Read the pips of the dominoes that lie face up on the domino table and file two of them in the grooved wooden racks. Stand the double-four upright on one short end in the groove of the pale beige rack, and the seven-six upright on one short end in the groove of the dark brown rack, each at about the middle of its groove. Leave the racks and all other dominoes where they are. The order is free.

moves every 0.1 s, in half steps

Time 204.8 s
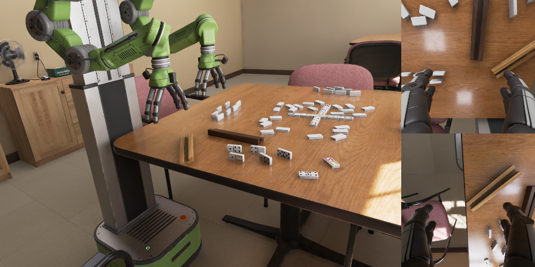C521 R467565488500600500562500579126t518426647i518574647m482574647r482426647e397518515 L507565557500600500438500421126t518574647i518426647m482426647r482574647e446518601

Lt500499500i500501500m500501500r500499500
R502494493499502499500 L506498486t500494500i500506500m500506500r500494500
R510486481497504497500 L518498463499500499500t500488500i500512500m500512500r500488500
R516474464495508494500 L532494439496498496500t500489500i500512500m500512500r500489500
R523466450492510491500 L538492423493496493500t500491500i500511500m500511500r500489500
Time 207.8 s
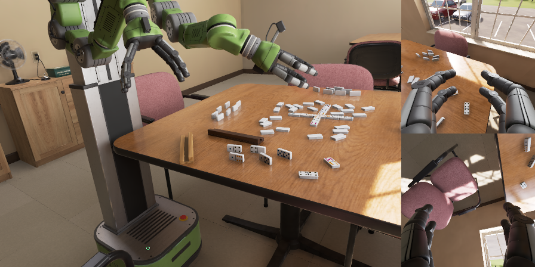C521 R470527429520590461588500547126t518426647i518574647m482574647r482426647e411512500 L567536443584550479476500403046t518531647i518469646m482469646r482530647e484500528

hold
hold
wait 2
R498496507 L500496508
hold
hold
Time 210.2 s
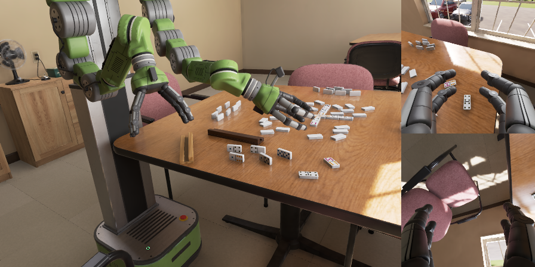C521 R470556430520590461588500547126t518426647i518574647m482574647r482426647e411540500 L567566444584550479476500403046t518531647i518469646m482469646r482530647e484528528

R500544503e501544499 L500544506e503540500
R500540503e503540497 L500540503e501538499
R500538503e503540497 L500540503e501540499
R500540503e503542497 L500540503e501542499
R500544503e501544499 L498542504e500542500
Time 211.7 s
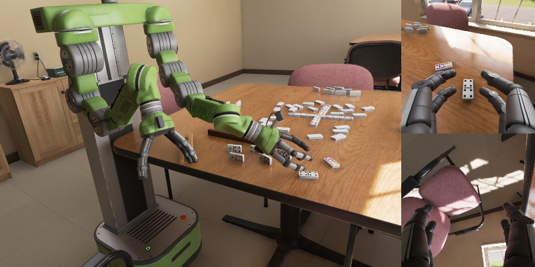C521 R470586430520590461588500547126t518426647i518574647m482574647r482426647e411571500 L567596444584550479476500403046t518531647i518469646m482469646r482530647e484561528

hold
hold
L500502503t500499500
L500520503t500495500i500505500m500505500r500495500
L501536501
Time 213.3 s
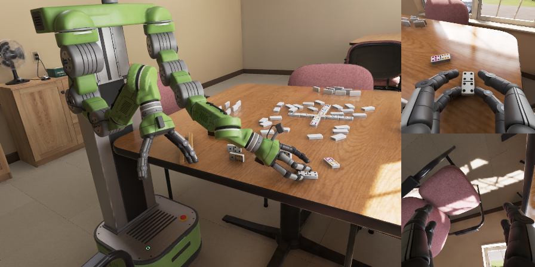C521 R470586430520590461588500547126t518426647i518574647m482574647r482426647e411572500 L567605444584550479476500403034t518525647i518475646m482481645r482519645e484561527

L500498503m500518493r500482493
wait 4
R500494503 L500494503
R500484503e501484499 L500484503e501480499
R499470501e501470499 L500470503e501464499
R499458501e501458499 L498454504e501454499
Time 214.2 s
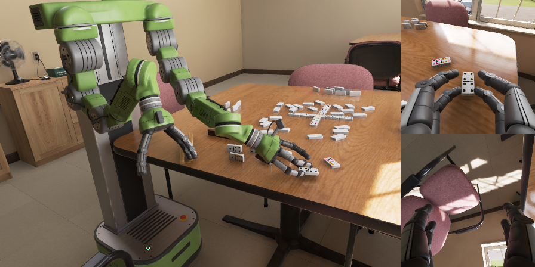C521 R470582430520590461588500547126t518426647i518574647m482574647r482426647e411568500 L567601444584550479476500403034t518525647i518475646m482481645r482519645e485557527

R498448504e503452497 L498446504e500454500
R498444504e504450496 L498444504e500454500
R500450503e504452496 L498450504e501454499
R501452501e503454497 L500452503e501452499
R500454503e503456497 L500452503e501452499
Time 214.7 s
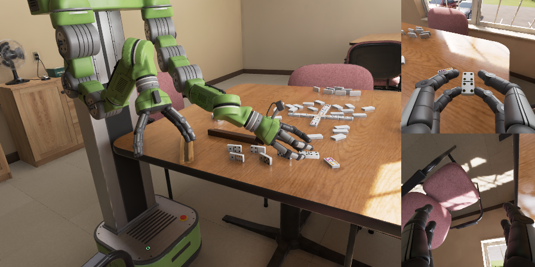C521 R470568430520590461588500547126t518426647i518574647m482574647r482426647e412556500 L567587444584550479476500403034t518525647i518475646m482481645r482519645e484546527

R500454503e501456499 L500454503e501452499
R500456503e501456499 L500454503e501452499
R500456503e501456499 L498456504e501454499
R500460503e501458499 L498460504e501454499
R500470503e500466500 L500470503e502454496
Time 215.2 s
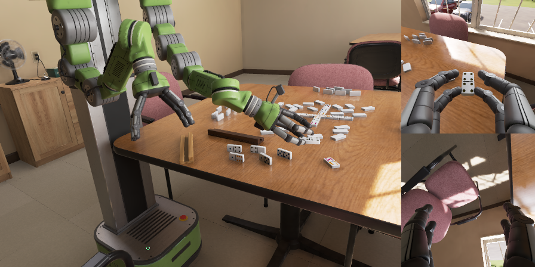C521 R470557430520590461588500547126t518426647i518574647m482574647r482426647e412544500 L567576444584550479476500403034t518525647i518475646m482481645r482519645e484534527

L500484503e503472497
Le501492499
hold
hold
R498496504
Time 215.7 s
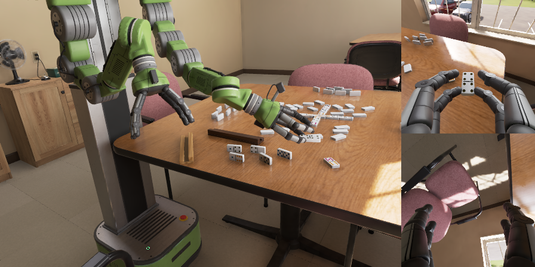C521 R470557430520590461588500547126t518426647i518574647m482574647r482426647e411542500 L567575444584550479476500403034t518525647i518475646m482481645r482519645e485531527

R498496504
L488496513501498507500
L474496525503498516500
L463496536504496523500
L452496543507494529500
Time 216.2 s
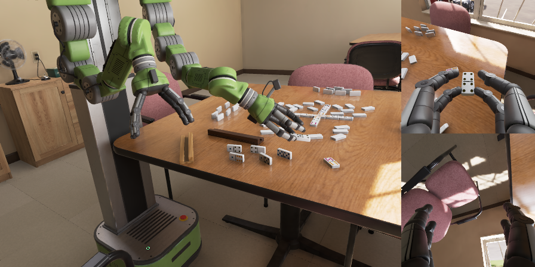C521 R470556430520590461588500547126t518426647i518574647m482574647r482426647e411542500 L561575449577561482478499402034t518525647i518475646m482481645r482519645e483534531

L445498549508494533500
L442498552509494535500
L442500552509492537500
L440498550508492539500
L442500552508492539500
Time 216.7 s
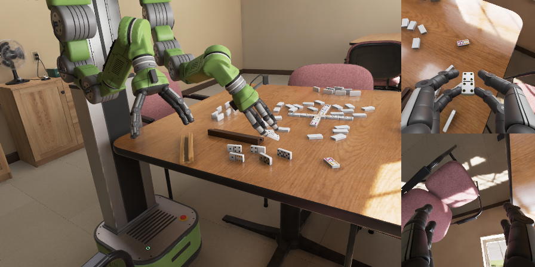C521 R470556430520590461588500547126t518426647i518574647m482574647r482426647e411542500 L544576462554583490483499401034t518525647i518475646m482481645r482519645e480536538

L440500553508492539500
L440502553506492537500
L440502553506494537500
L439504555508494539500
L440504556508492539500
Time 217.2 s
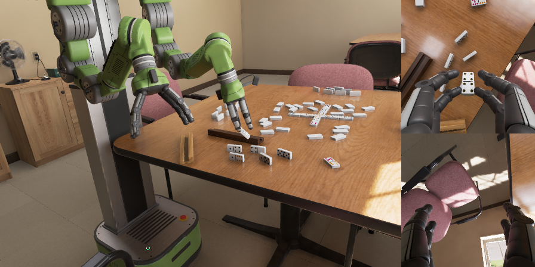C521 R470556430520590461588500547126t518426647i518574647m482574647r482426647e411542500 L527577476524597497489499401034t518525647i518475646m482481645r482519645e480536544

L439506555505492539500
L439506555505492539500
L439508557506494540500
L439508557505494539500
L436512557503492540500
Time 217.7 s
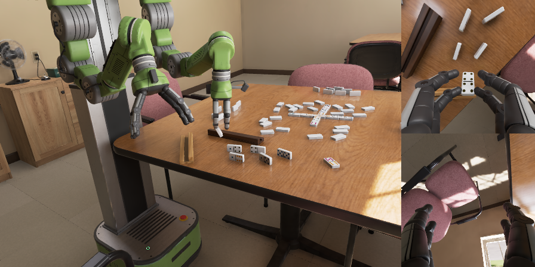C521 R470556430520590461588500547126t518426647i518574647m482574647r482426647e411542500 L509580490490599499496499400034t518525647i518475646m482481645r482519645e479537554

L434514559503492540500
L433516560503494540500
L431520561502494538500
L431526561502494536500
L433530560502496533500
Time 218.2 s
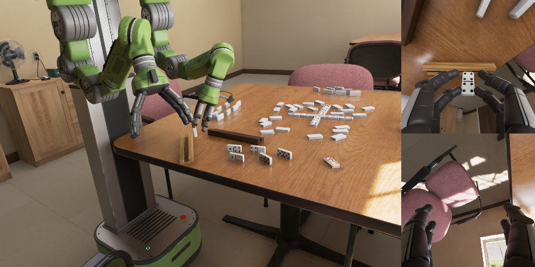C521 R470556430520590461588500547126t518426647i518574647m482574647r482426647e411542500 L490585505458591498502499400034t518525647i518475646m482481645r482519645e474540568

L446530548502496523500
L463530533502498514500
L478526520
L490520509
L496510504
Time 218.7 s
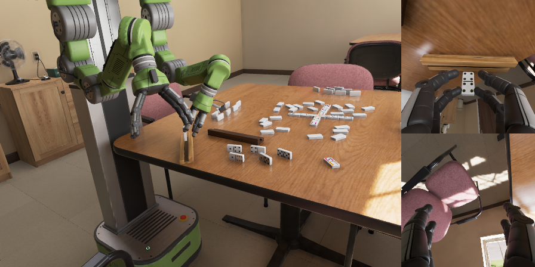C521 R470556430520590461588500547126t518426647i518574647m482574647r482426647e411542500 L483591511450587499503500400034t518525647i518475646m482481645r482519645e470545575

hold
hold
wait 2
L500500500
L499500499
hold
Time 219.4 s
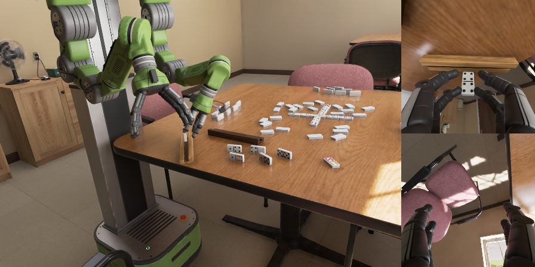C521 R470556430520590461588500547126t518426647i518574647m482574647r482426647e411542500 L483592511450587499503500400034t518525647i518475646m482481645r482519645e470546575

hold
hold
L500508500
L499518499
L499524499e500512500
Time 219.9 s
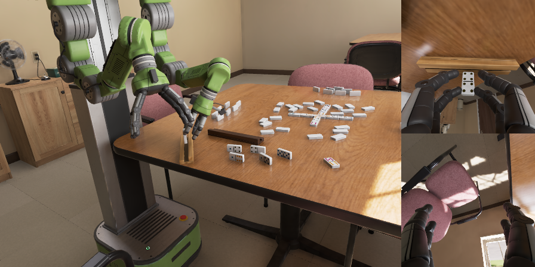C521 R470556430520590461588500547126t518426647i518574647m482574647r482426647e411542500 L483594511450587499503500400034t518525647i518475646m482481645r482519645e470547574

L499522501e500506500
L499518501
L499514501
L499510501
L500508503
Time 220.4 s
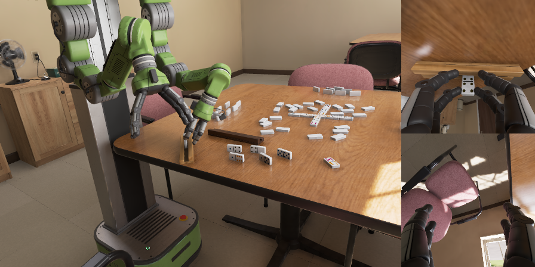C521 R470556430520590461588500547126t518426647i518574647m482574647r482426647e411542500 L483599511450587499503500400034t518525647i518475646m482481645r482519645e470549574

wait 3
Lm500509497r500491497
Lm500501500r500499500
Lt500501500i500499500m500499500r500501500
Lt500502500i500498500m500499500r500501500
Lt500503500i500497500m500498500r500502500
Lt500504500i500496500m500498500r500502500
Lm500493500r500508500
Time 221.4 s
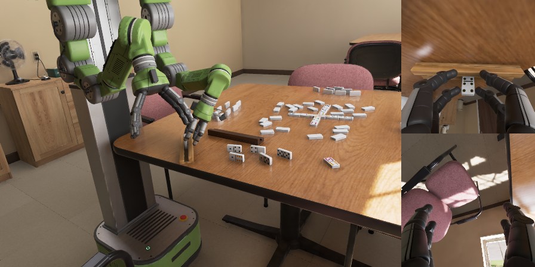C521 R470556430520590461588500547126t518426647i518574647m482574647r482426647e411542500 L483599511450587499503500400041t518529647i518472646m482478646r482523646e470549575

Lm500493500
Li500499500m500494501
Lr500503501
hold
Lm500499500
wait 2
L500474500t500505500i500494500m500494500r500505500
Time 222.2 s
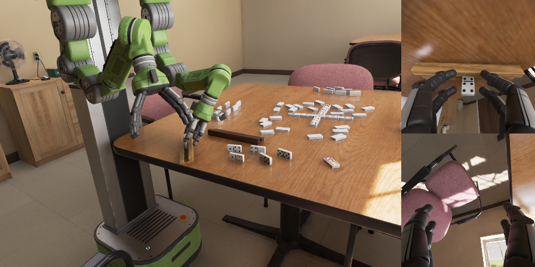C521 R470556430520590461588500547126t518426647i518574647m482574647r482426647e411542500 L483599511450587499503500400044t518530647i518470646m482470647r482530647e470549575

L510452496t500506500i500493500r500506500
L538454482500502497500m500495500
Re501502499 L569466466499504493500e544450450
L586476455499508484500i500499500
L590480454499512474500
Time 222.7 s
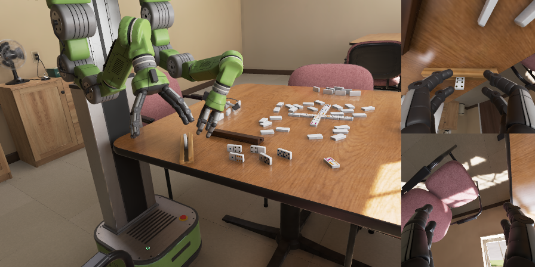C521 R470556430520590461588500547126t518426647i518574647m482574647r482426647e412542500 L498589503457590501498500400056t518536647i518464646m482465647r482536647e478539566

L587484457498514467500
L582482459496514463500
L576484462495516461500
L572488463494516463500
L572490463492516464500
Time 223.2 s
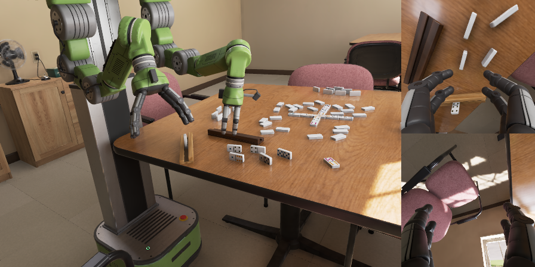C521 R470556430520590461588500547126t518426647i518574647m482574647r482426647e411542500 L521586493487599502484500401056t518536647i518464646m482464647r482536647e484534554

L570490464492516464500
L569490466492514464500
L567492467489514464500
L564492467488516465500
L563492468488516465500
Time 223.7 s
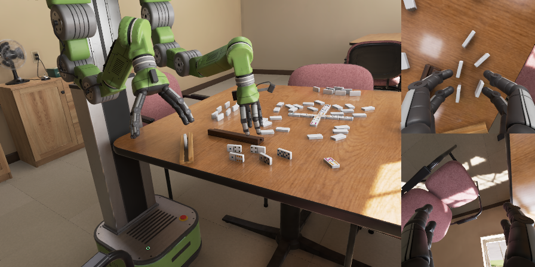C521 R470556430520590461588500547126t518426647i518574647m482574647r482426647e411542500 L540584483518598495470500404056t518536647i518464646m482464647r482536647e486535550

L564492470488516465500
L566494468485516465500
L566494468484516466500
L564496470484516466500
L564496470484516466500
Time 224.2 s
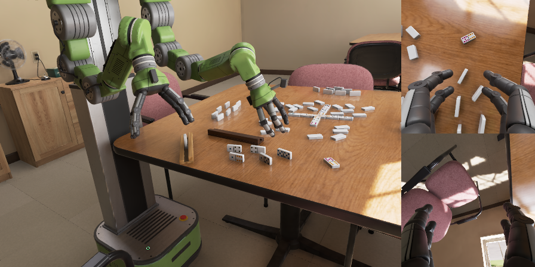C521 R470556430520590461588500547126t518426647i518574647m482574647r482426647e411542500 L559582474544588480457500410056t518536647i518464646m482464647r482536647e487539549

L564496470482516468500
L564494470479516468500
L565496471479516468500
L568496468479516470500
L568498468479516470500
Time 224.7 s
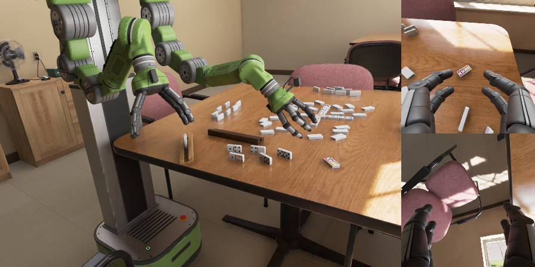C521 R470556430520590461588500547126t518426647i518574647m482574647r482426647e411542500 L578581465561568460445500417056t518536647i518464646m482464647r482536647e491542550

L568498468478516472500
L567500470480514475500
L557498473483510481500
L542500481488508487500
L528500489
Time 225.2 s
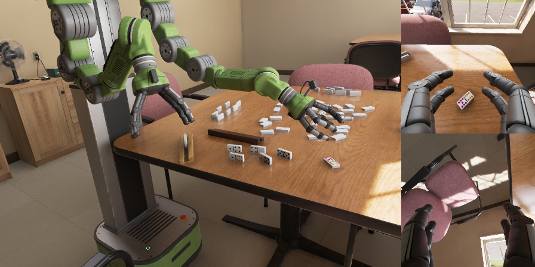C521 R470556430520590461588500547126t518426647i518574647m482574647r482426647e411542500 L594581458567551446437501423056t518536647i518464646m482464647r482536647e499540548

L516500494
L506500497
L500498500497500500500
hold
hold
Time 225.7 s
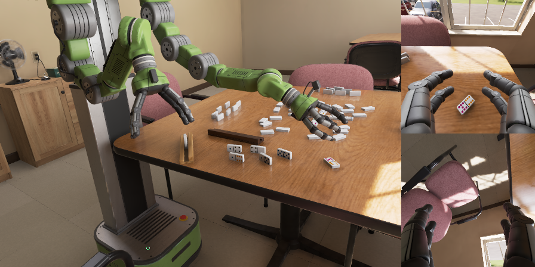C521 R470556430520590461588500547126t518426647i518574647m482574647r482426647e411542500 L596581457567550445437500423056t518536647i518464646m482464647r482536647e501538547

R499500501e501498499 L497500503e501508499
R499508501e501508499 L497510503e501516499
R499524501e503524497 L499524501e501526499
R499540501e501538499 L500538500e503532497
R499550501e500546500 L499548501e503538497
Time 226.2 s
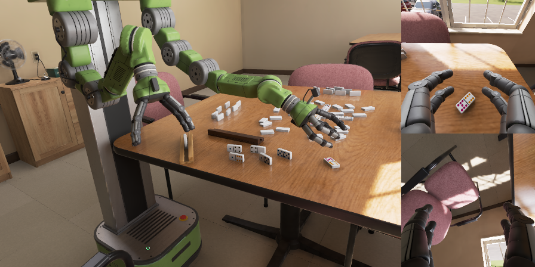C521 R470563430520590461588500547126t518426647i518574647m482574647r482426647e411547500 L595588457567550445437500423056t518536647i518464646m482464647r482536647e501544547

R499548501e500546500 L499546501e503538497
R500542503e501542499 L498542504e501540499
R500530503e504536496 L500528503e501538499
Re506522495 L499512501e501526499
hold
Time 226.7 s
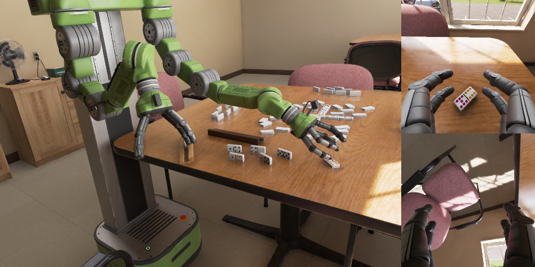C521 R470571430520590461588500547126t518426647i518574647m482574647r482426647e411557500 L596596456567550445437500423056t518536647i518464646m482464647r482536647e501554547

R497498503
R497500503
hold
L500502503
L500516503
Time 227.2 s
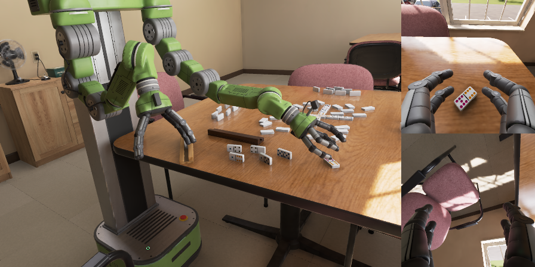C521 R470571430520590461588500547126t518426647i518574647m482574647r482426647e411557500 L596596457567550445437500423056t518536647i518464646m482464647r482536647e501554547

L500534503
L497538503
L497530503
L497518503
L497510503
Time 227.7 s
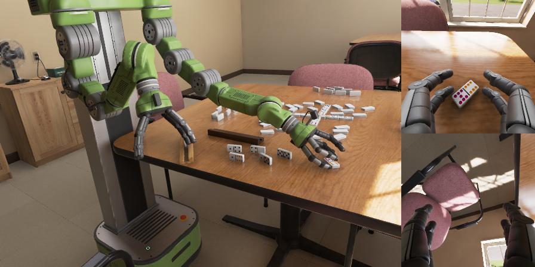C521 R470571430520590461588500547126t518426647i518574647m482574647r482426647e411557500 L595604457567550445437500423056t518536647i518464646m482464647r482536647e502554546

L491504502
L484500503
L477498502
L472498501
L469498498
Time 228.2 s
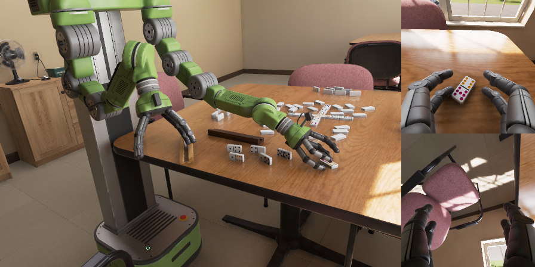C521 R470571430520590461588500547126t518426647i518574647m482574647r482426647e411557500 L590605456567550445437500423056t518536647i518464646m482464647r482536647e498558547

L470498497
L472498493
L474498489
L478498490
L482498492
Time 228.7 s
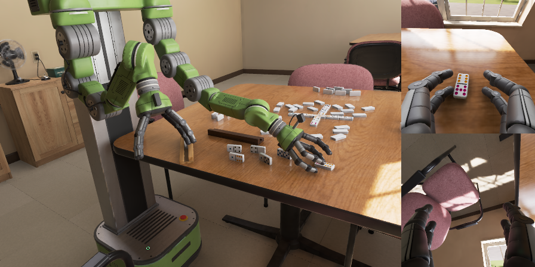C521 R470571430520590461588500547126t518426647i518574647m482574647r482426647e411557500 L584605454567550445437500423056t518536647i518464646m482464647r482536647e494560548

L489498494
hold
hold
hold
L502498511t500495500i500505500m500505500r500495500
L505498517t500489500i500511500m500511500r500489500
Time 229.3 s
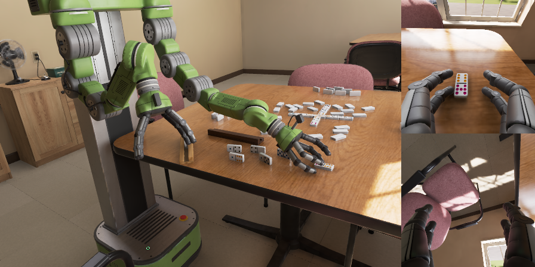C521 R470571430520590461588500547126t518426647i518574647m482574647r482426647e411557500 L583605454567550445437500423054t518535647i518465646m482465647r482535647e493561548

L505498520t500495499i500507499m500507499r500492499
L505498517t500484495i500524493m500524493r500476493
Lt500497500i500502500m500503500r500497500
Lt500493499i500509498m500509498r500490498
Lt500505502i500493503m500495502r500505502
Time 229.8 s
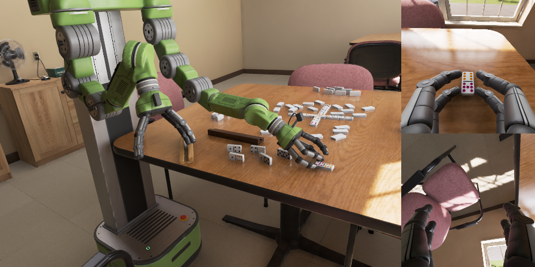C521 R470571430520590461588500547126t518426647i518574647m482574647r482426647e411557500 L584605456567550445437500423026t518522645i518480645m482479645r482521645e493562550

Li500495502m500495502r500505502
Lm500509502r500491502
Lt500501501m500518494r500482494
Lm500519493r500481493
Lm500519493r500481493
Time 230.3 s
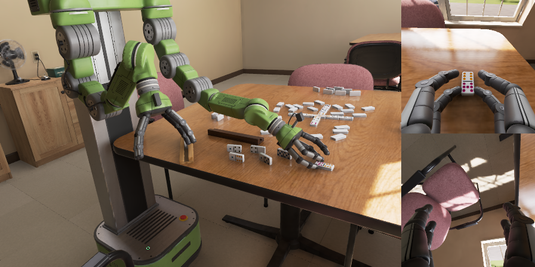C521 R470571430520590461588500547126t518426647i518574647m482574647r482426647e411557500 L584605456567550445437500423034t518525647i518475646m482481646r482519647e493562550

Lm500518493r500482493
hold
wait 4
L498478504
L498458504
L499446501
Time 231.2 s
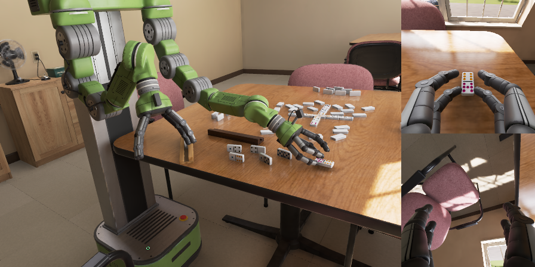C521 R470571430520590461588500547126t518426647i518574647m482574647r482426647e411557500 L584601457567550445437500423034t518525647i518475646m482481646r482519647e493562550

L499446501
L499466501
L500486500
hold
hold
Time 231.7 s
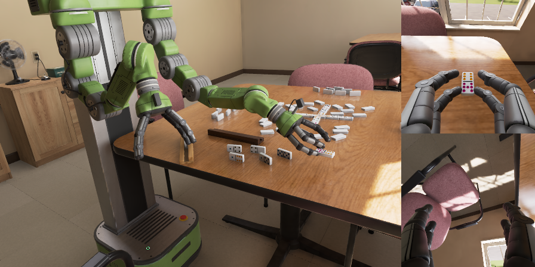C521 R470571430520590461588500547126t518426647i518574647m482574647r482426647e411557500 L584593456567550445437500423034t518525647i518475646m482481646r482519647e493561550

L492486512504494504500
L485476522508488509500
L480474529510482515500
L477478534513478518500
L472482538514474522500
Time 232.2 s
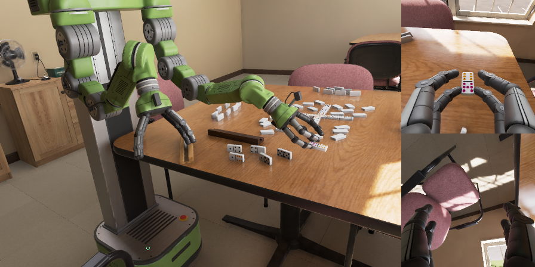C521 R470571430520590461588500547126t518426647i518574647m482574647r482426647e411557500 L580589462567560457446500416034t518525647i518475646m482481646r482519647e491559550

L471484539513472523500
L472486541514472525500
L472488541513472526500
L472488541510472526500
L472490541510472526500
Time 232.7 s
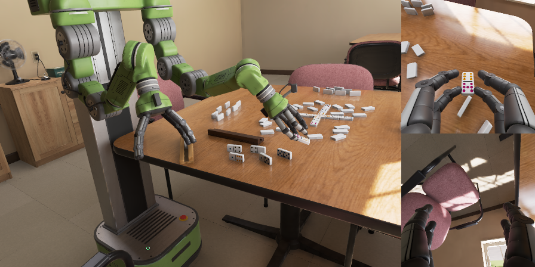C521 R470571430520590461588500547126t518426647i518574647m482574647r482426647e411557500 L572587473559578480469499405034t518525647i518475646m482481646r482519647e490554547

L472490541508472527500
L471492542508472527500
L472494544507472529500
L472494544504472529500
L473494545503472530500
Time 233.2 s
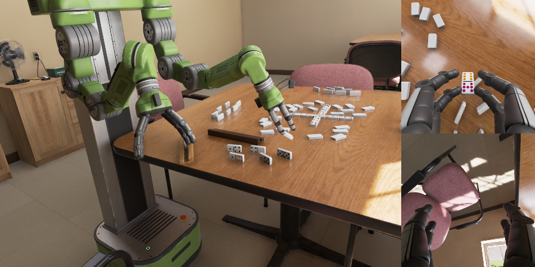C521 R470571430520590461588500547126t518426647i518574647m482574647r482426647e411557500 L564586484541591497493499400034t518525647i518475646m482481646r482519647e493547546

L473494545501472528500
L473494545501472528500
L472496547500472530500
L472498547498472528500
L472498547496472528500
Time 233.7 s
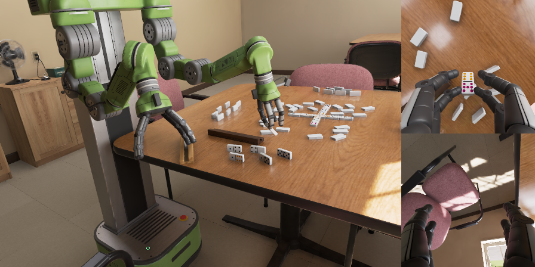C521 R470571430520590461588500547126t518426647i518574647m482574647r482426647e411557500 L556585496517599503519499402034t518525647i518475646m482481646r482519647e496544550

L472498547493472528500
L472498549493472528500
L472500549493474528500
L472500549491474526500
L472502549489472526500
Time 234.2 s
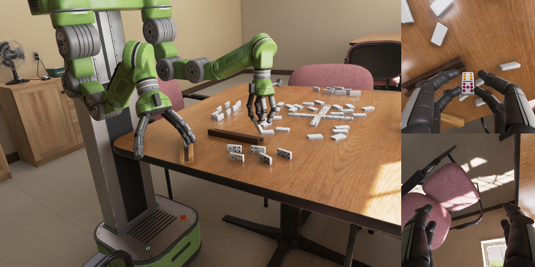C521 R470571430520590461588500547126t518426647i518574647m482574647r482426647e411557500 L548585508493600496543499410034t518525647i518475646m482481646r482519647e496544559

L469502549489472526500
L469504552487474525500
L467504553486474523500
L466506555484472525500
L466508555483474523500
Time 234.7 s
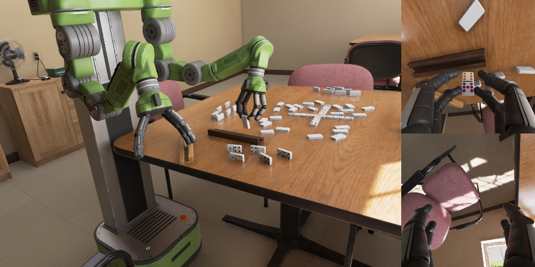C521 R470571430520590461588500547126t518426647i518574647m482574647r482426647e411557500 L539586521476595478564499423034t518525647i518475646m482481646r482519647e491549572

L466510555485474522500
L466512552485476519500
L469516546486482515500
L475518538491490511500
L484518525497496505500
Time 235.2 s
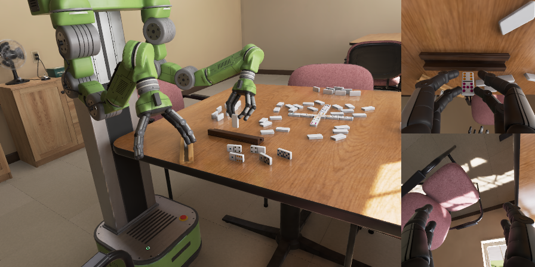C521 R470571430520590461588500547126t518426647i518574647m482574647r482426647e411557500 L531589533468586461577500436034t518525647i518475646m482481646r482519647e481556584

L489514512
L496508504
Le491474502
L499500501
Le491474502
hold
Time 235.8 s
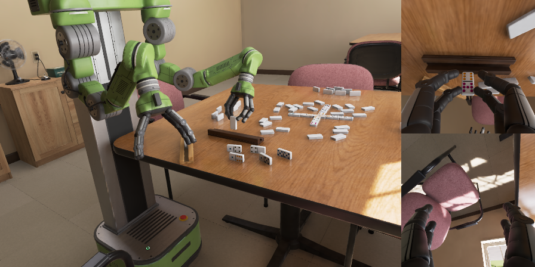C521 R470571430520590461588500547126t518426647i518574647m482574647r482426647e411557500 L530591534468586461577500437034t518525647i518475646m482481646r482519647e480557585

hold
L499508501500498500500
L497518500
L499522499e497512500
L500522500501500499500e496506501
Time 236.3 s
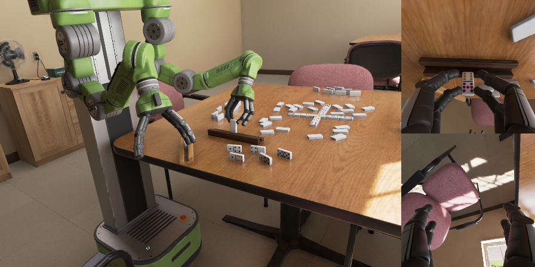C521 R470571430520590461588500547126t518426647i518574647m482574647r482426647e411557500 L530595534468586461578500437034t518525647i518475646m482481646r482519647e480559585

L499518501
L499514501
L499508501
L499506501
L499504501
